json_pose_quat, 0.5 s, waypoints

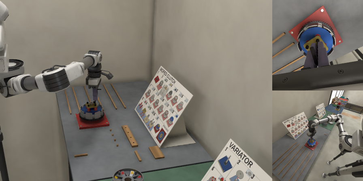R 644 10 146, 0 0 -100, -36 -93 0, 4. Base. Camera 347 -1602 903, 28 87 -40, 95 -30 3
{"arm": {"position": [0.644, 0.010, 0.146], "rotation": [0.000, 0.983, -0.186, 0.002], "gripper": 0.004}, "base": [0.000, 0.000, 0.000]}

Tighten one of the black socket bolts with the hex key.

{"arm": {"position": [0.644, 0.009, 0.146], "rotation": [0.002, 0.743, -0.669, 0.001], "gripper": 0.000}}
